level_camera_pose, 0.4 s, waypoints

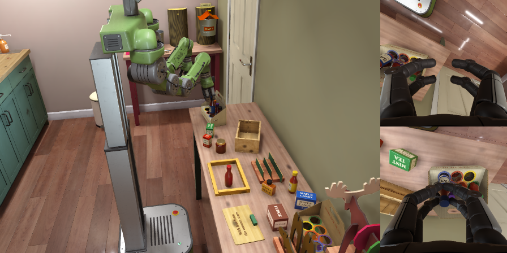R 82 881 1766, 15 99 3, -28 1 96, 0, tips 18 -9 145, 18 6 144, -18 18 147, -18 -15 147. L -51 847 1942, 0 100 0, -54 0 84, 26, tips 19 21 131, 18 -21 130, -18 -22 130, -18 22 131. Base. Camera 1879, -2 52 85, 100 4 0
R520720692515599503472501596000t500500500i500500500m500500500r500500500 L487712735500600500446500584026t500500500i500500500m500500500r500500500 B500500500

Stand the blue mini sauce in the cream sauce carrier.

R521721692515599504472500596000t500499501i500502501m500494498r500506498 L487712736500600500446500584027t500501501
